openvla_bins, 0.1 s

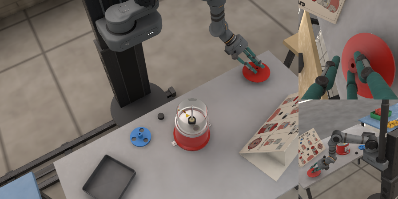R 562 -166 1523, 74 62 24, -65 75 7, 35. Base. Camera 1305, -11 -54 -83

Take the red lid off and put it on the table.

129 130 132 128 128 128 45 128 128 128
